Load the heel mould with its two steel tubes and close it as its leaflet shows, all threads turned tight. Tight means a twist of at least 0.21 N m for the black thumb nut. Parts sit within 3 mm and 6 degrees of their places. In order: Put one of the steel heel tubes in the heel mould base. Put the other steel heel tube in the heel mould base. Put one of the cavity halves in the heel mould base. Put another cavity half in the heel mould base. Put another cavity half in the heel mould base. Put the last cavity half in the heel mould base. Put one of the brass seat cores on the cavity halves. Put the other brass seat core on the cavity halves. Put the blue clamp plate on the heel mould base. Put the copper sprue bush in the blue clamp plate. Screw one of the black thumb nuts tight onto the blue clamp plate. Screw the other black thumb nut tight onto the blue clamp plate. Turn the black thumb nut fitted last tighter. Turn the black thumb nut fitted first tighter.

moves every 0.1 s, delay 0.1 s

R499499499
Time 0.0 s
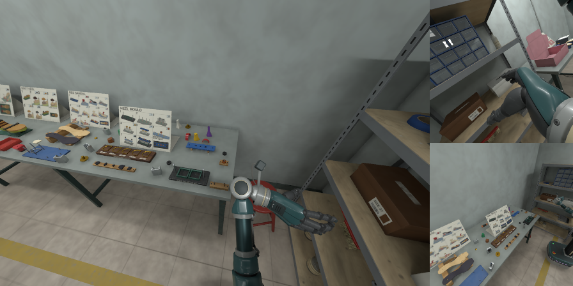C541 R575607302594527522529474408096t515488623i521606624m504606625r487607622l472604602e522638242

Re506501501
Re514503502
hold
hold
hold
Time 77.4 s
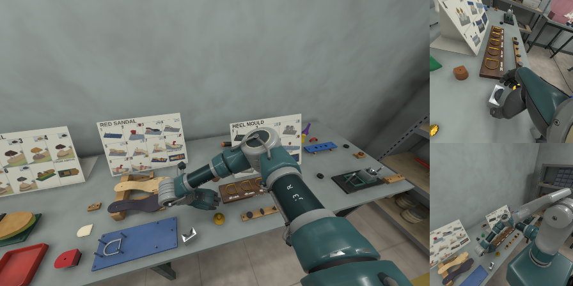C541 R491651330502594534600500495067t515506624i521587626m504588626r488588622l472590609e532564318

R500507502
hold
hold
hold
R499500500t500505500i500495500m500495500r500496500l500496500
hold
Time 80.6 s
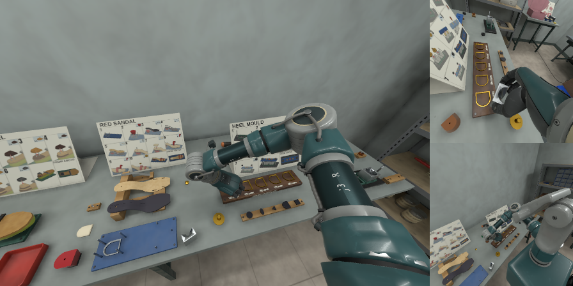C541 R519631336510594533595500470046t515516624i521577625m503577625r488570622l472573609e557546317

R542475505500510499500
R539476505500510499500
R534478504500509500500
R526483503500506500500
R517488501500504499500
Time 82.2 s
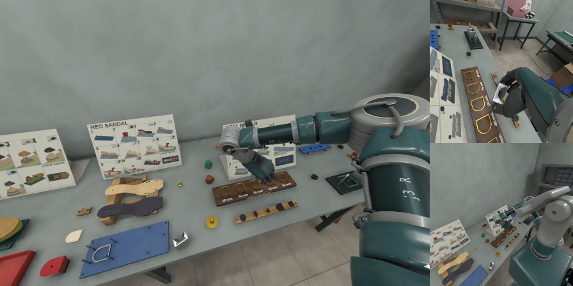C541 R546616340517594529587500450046t515516624i521577625m503577625r488570622l472573609e581538307

B521451486
B521452486
B520454486
R497498498 B518459487
B516465489
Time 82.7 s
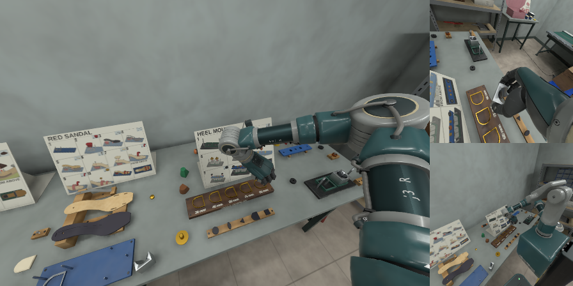C541 R545616339517594529587500450046t515516624i521577625m503577625r488570622l472573609e582538307

B512474492
B507483495
hold
hold
hold
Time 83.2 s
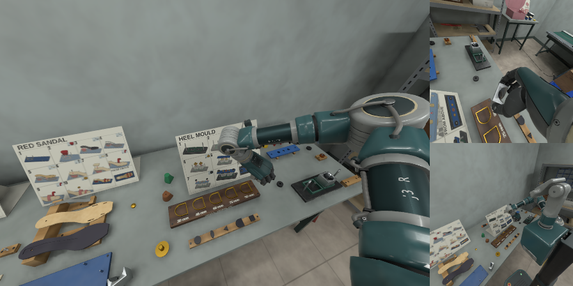C541 R544616339517594529587500450046t515516624i521577625m503577625r488570622l472573609e578537306

hold
hold
hold
hold
hold
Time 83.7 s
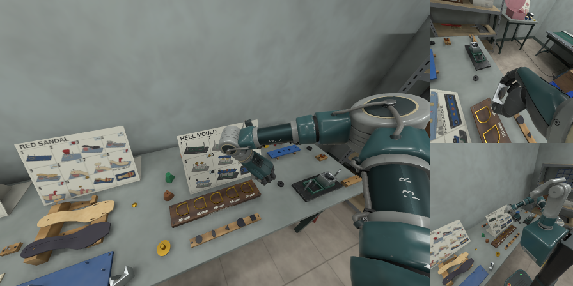C541 R545616339517594529587500450046t515516624i521577625m503577625r488570622l472573609e580538307

hold
R510500500500502500500
R522500502500505500500
R537501504500509500500
R546502506500511500500
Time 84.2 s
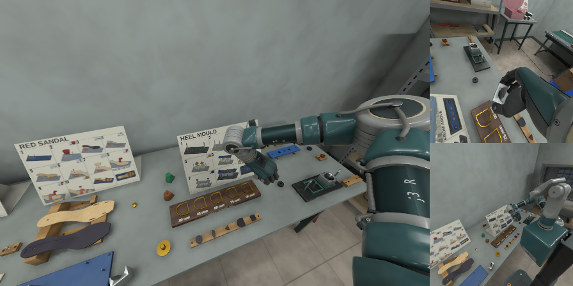C541 R550616340518594528585500447046t515516624i521577625m503577625r488570622l472573609e583538305

R552502507500512500500
R553502507500512499500
R554502507501513499500
R554502507501513500500e519505484
R555502507500513500500e515502486
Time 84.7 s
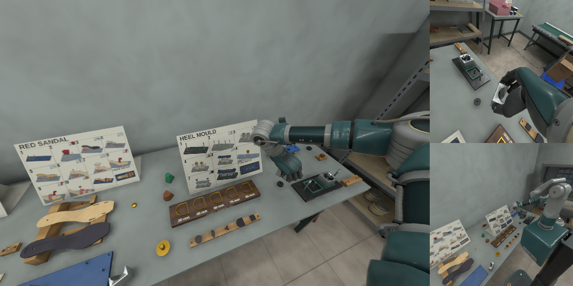C541 R577618344524594524571500430046t515516624i521577625m503577625r488570622l472573609e596541296

R555502507500513499500
R554503507500513499500
R554505506500512500500
R553509506500512500500
R550516506500513499500
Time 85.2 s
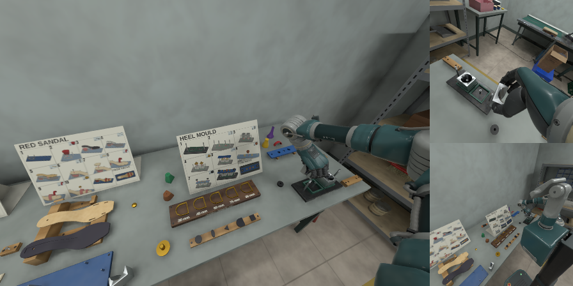C541 R607620348528595517553500415046t515516624i521577625m503577625r488570622l472573609e602544290

R541525506501512499500
R530532505501510499500
R516530502500507499500
R504523500500504500500
R498511499
